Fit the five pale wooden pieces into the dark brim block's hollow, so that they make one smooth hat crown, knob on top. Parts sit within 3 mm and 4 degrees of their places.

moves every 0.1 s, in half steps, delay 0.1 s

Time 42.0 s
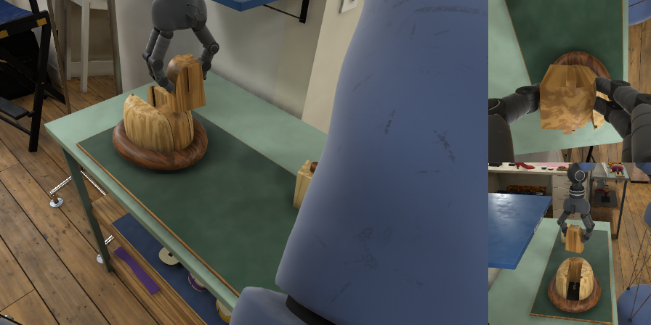C542 R469591418500600500413500451061t500458676i515541678m485541678e543480338

R438498540503578500500e434518530
R440498542503578500500e430514526
R444496543501578501500e431518528
R445496544501578501500e430520526
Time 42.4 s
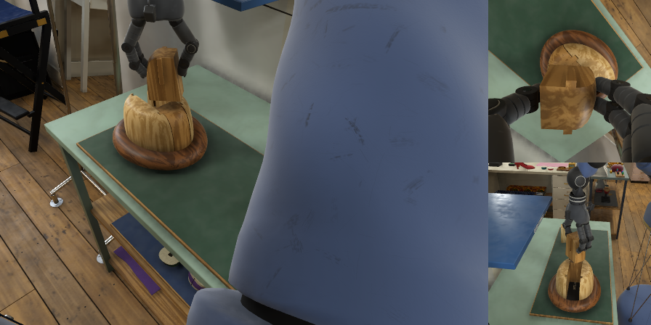C542 R456591427500600500400500508061t500458676i515541678m485541678e528482344

R445502544503578500500e427526526
R444504546503570500500e424534529
R447510546503558500500e425538528
R459518533503534500500e444536523
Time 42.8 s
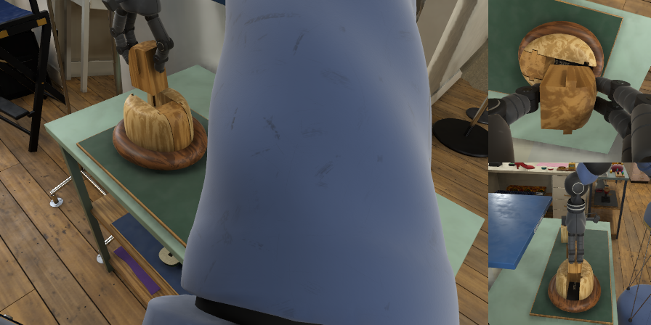C542 R444592438500600499420500560061t500458676i515541678m485541678e512487349

R472520514501512501500e475536520
R489512503501502501500e494526514
hold
hold
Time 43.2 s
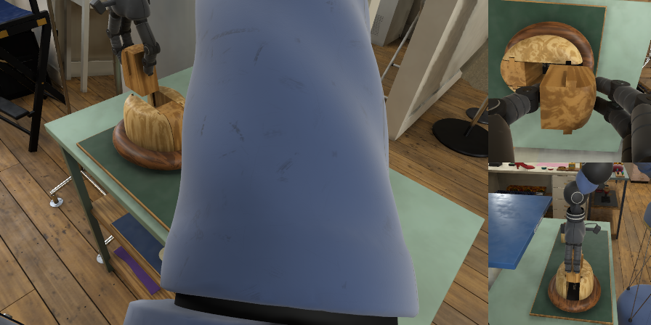C542 R439596442500600500427500568061t500458676i515541678m485541678e504493353

hold
hold
hold
R501496496
R503496494
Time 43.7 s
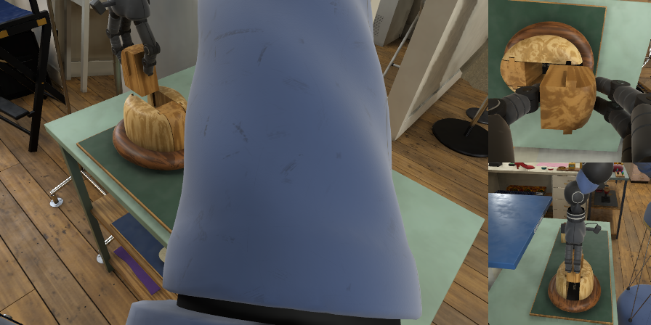C542 R439596442500600500426500568061t500458676i515541678m485541678e504493353

hold
hold
hold
R501498499
R503502497e499502501
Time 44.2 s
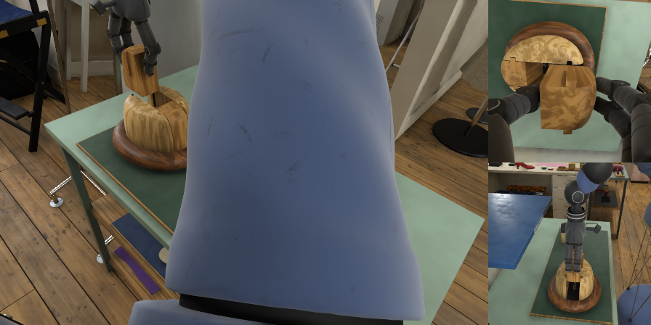C542 R440596441500600500426500568061t500458676i515541678m485541678e505493353

R504506496e499498499
R503506497e499498499
R500506497e496500499
R500504497e497502500
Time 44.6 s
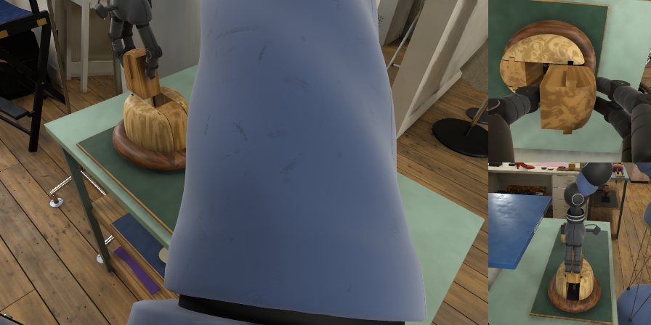C542 R440598441500600500426500568061t500458676i515541678m485541678e505492352

R500502497e500506503
R500498497e500506503
Re497506503
hold
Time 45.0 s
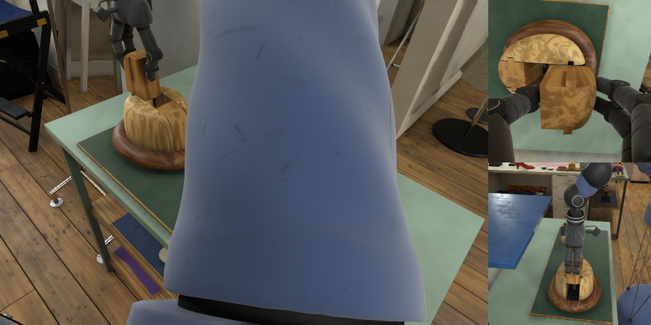C542 R440600441500600500426500568061t500458676i515541678m485541678e505492352

hold
hold
R500514497
R500532497
R499544499
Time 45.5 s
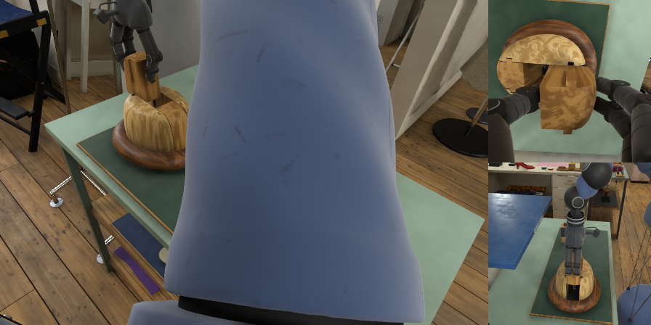C542 R440602441500600500426500568061t500458676i515541678m485541678e505493353

R499544499
R500546497501502501500e507526513
R500546497e507528513
R501544496
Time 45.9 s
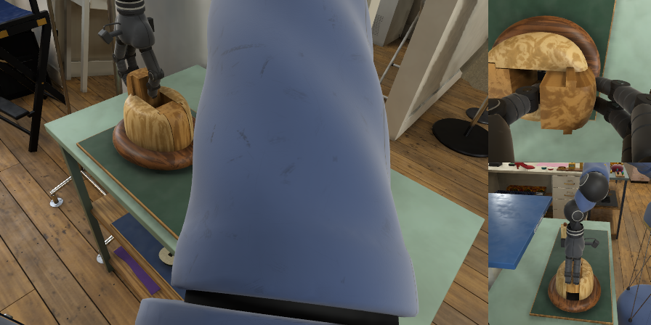C542 R440613441499600500427500568061t500458676i515541678m485541678e507499355

R500544497
R501536499500500500500
R500528497
R500520497
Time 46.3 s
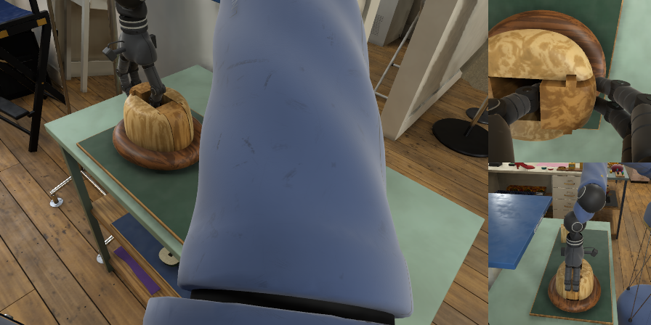C542 R440622441499600500427500568061t500458676i515541678m485541678e508505358

R500512497
R500504497
hold
hold
Rt500512498i500490499m500490499
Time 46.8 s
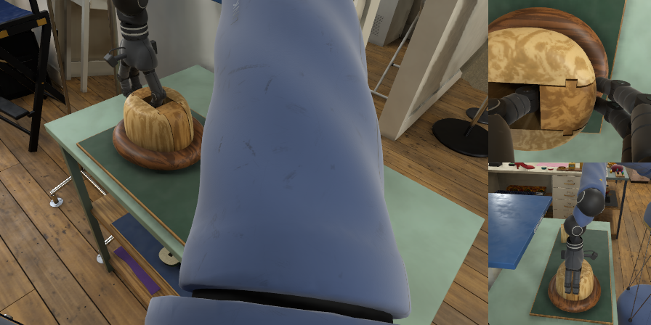C542 R440625441499600500427499568061t500458676i515542678m485542678e509507359

Rt500499500i500499500m500499500
R500496497t500498500i500501500m500501500
R500492497t500498500i500503500m500503500
R500472497t500497500i500504500m500504500
R503450494t500495500i500505500m500505500
R517426489e511454480
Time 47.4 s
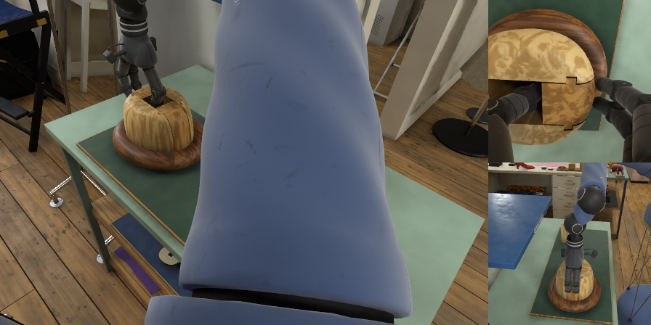C542 R440621441499600500427499568068t500454676i515545678m485545678e509506358

R535418478500498500500m500502500e531444474
R565426463e566446470
R589448447499496501500e596454465
R608472435497494500500e614464461
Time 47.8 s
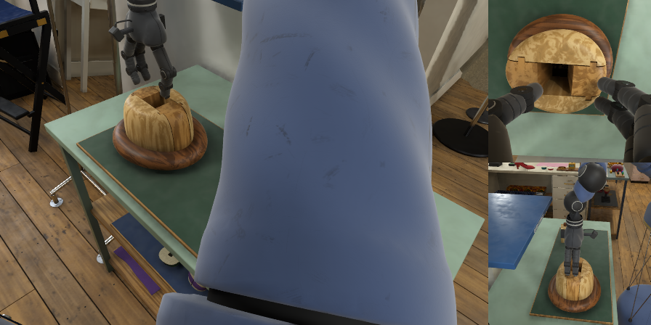C542 R450606435499600501426499567074t500451676i515548678m485548678e517494352

R617488432497494500500e620474458
R619496429497494500500e621482454
R618500428499494499500e614484449
R617500430499494499500e610486445
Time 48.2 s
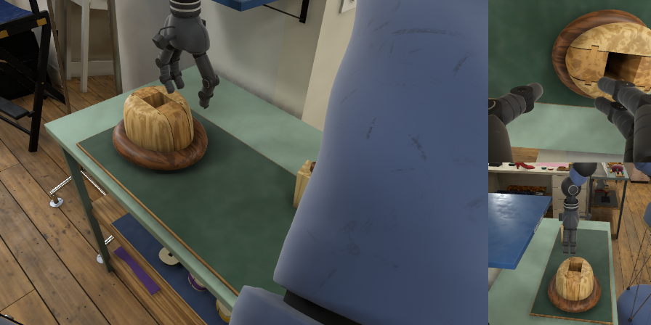C542 R475604420499600501423499564075t500451676i515548678m485548678e543487342

R617498430497494500500e605488441
R617498430497494500500e601490437
R617498430499494499500e594492433
R615500431497494497500e588494430
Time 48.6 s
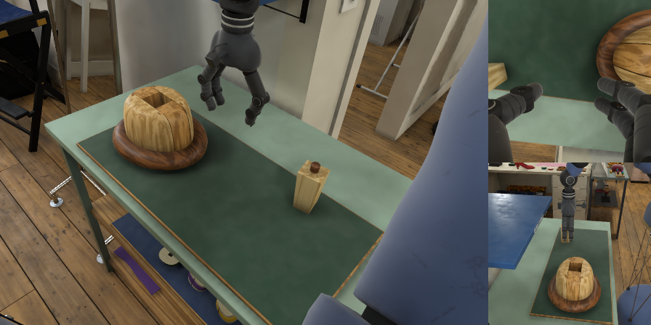C542 R501604405499600501420498560075t500451676i515548678m485548678e568483327

R614498432497494497500e587498426
R615498431499494499500e584498420
R615502431497494500500e581500417
R604506437497494500500e570506426
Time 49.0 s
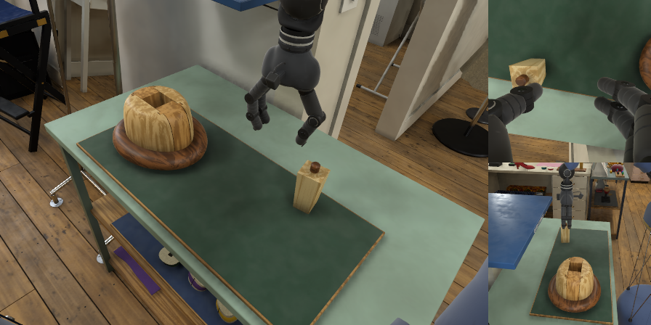C542 R527604390499600501417499556075t500451676i515548678m485548678e588482309

R586514447499496499500e559514440
R556524465e539518466
R528526483
R507518493
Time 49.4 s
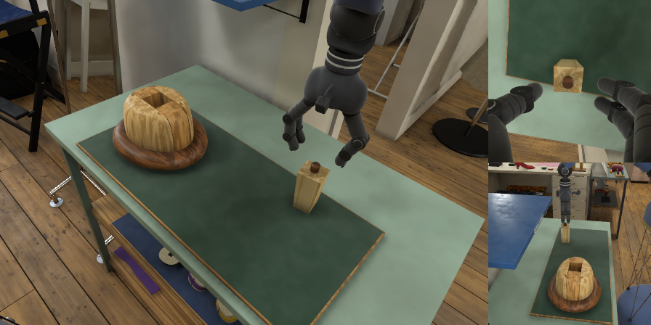C542 R543608380499600500416499554075t500451676i515548678m485548678e601483295

hold
hold
R499496499
hold
